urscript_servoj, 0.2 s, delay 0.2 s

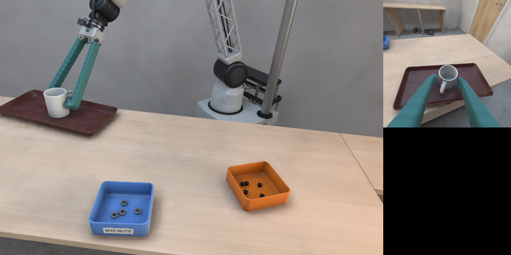R joints 16 17 119 -112 -24 -94, 929 -88 60, 62 22 -76, 34 -94 0, 96. Torso joints 175. Camera 1195 986 602, -56 -63 -54, -77 63 7
servoj([0.2796, 0.2882, 2.0706, -1.9629, -0.4231, -1.6467])
rq_move(126)
set_torso([0.175])

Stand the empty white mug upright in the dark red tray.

servoj([0.3290, 0.1808, 2.0601, -2.1772, -0.5177, -1.4419])
rq_move(80)
